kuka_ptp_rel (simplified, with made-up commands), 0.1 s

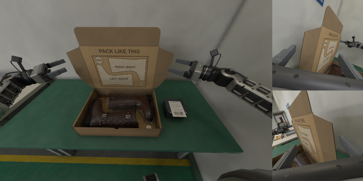R joints 2 69 -2 105 -31 29 -78, 508 -303 310, 73 68 -1, 68 -73 0, 110. L joints 65 32 -32 25 -39 86 -94, 637 269 303, 35 -92 15, -93 -36 0, 110. Torso joints 405. Base. Head -12 42. Camera 122 -17 525, 73 -15 -67, -21 -98 0

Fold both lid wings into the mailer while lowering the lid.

R: PTP_REL {A1 2.97, A2 -0.28, A3 -2.94, A4 -0.43, A5 -0.83, A6 -0.63, A7 0.66}
L: PTP_REL {A1 0.52, A2 -1.47, A3 0.15, A4 -1.41, A5 0.22, A6 -0.17, A7 -0.82}
